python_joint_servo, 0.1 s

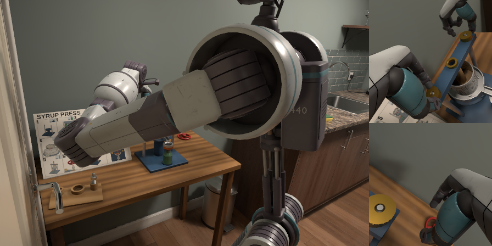R joints 39 72 -39 115 38 -67 60, 621 -440 205, 1 -1 -100, 96 -29 1, 31, tips 21 22 153, 22 94 154, 8 54 93. L joints 69 16 -61 99 52 -74 11, 652 -173 278, 0 0 -100, -54 84 0, 12, tips 26 -35 153, 23 -79 155, 8 -56 79. Torso joints 546. Base. Camera -184 685 705, 52 -77 -37, -80 -59 8
right.servo_j([0.683, 1.248, -0.687, 2.015, 0.669, -1.161, 1.054])
right.gripper.move(0.031)
right.move_thumb(0.021, 0.022, 0.153)
right.move_index(0.022, 0.094, 0.154)
right.move_middle(0.008, 0.054, 0.093)
left.servo_j([1.206, 0.283, -1.057, 1.728, 0.915, -1.299, 0.193])
left.gripper.move(0.012)
left.move_thumb(0.026, -0.035, 0.153)
left.move_index(0.023, -0.079, 0.155)
left.move_middle(0.008, -0.056, 0.079)
torso.move(0.546)
base.move(0.000, 0.000, 0.000)

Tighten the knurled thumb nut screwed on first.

right.servo_j([0.683, 1.251, -0.686, 2.018, 0.669, -1.160, 1.055])
right.gripper.move(0.032)
right.move_index(0.022, 0.093, 0.154)
right.move_middle(0.008, 0.055, 0.093)
left.servo_j([1.213, 0.285, -1.056, 1.712, 0.980, -1.284, 0.095])
left.gripper.move(0.000)
left.move_thumb(0.026, -0.079, 0.134)
left.move_index(0.032, -0.035, 0.133)
base.move(0.000, 0.000, -0.001)
